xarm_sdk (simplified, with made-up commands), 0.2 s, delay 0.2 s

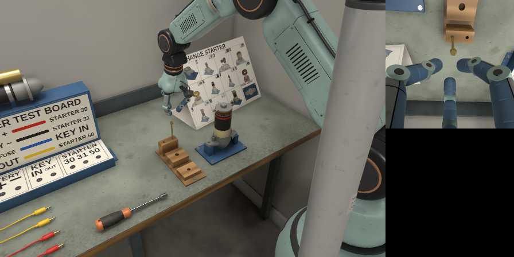R 594 69 190, 12 1 -99, 46 89 6, 23, tips 0 -20 146, 17 10 146, -17 10 146. Base. Camera -173 501 744, 67 -45 -59, -56 -83 -1
arm.set_servo_cartesian([593.6, 68.6, 189.6, 176.5, 5.8, 152.2])
arm.set_gripper_position(139)
arm.move_thumb(0.0, -19.9, 146.4)
arm.move_index(16.6, 9.9, 146.3)
arm.move_middle(-16.9, 10.0, 146.2)
base.move(0.0, 0.0, 0.0)

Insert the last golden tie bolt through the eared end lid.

arm.set_servo_cartesian([596.4, 76.1, 165.6, 180.1, 0.2, 149.6])
arm.set_gripper_position(140)
arm.move_thumb(0.0, -19.3, 146.5)
arm.move_index(16.5, 10.0, 146.4)
arm.move_middle(-16.5, 9.2, 146.6)
base.move(0.1, 0.2, 0.0)
